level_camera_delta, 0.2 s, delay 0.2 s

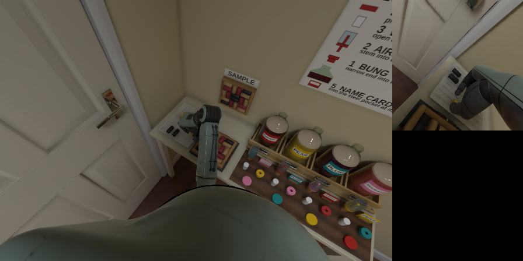R -28 729 497, 14 98 11, -83 5 56, 10, tips 20 35 149, 20 77 150, 8 52 90, -13 48 80. Base. Head 21 55. Camera 802, 0 82 57, 100 0 0

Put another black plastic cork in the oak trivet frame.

R427513531507500509500t500500500i500500499m500500499r500500500 B500500500
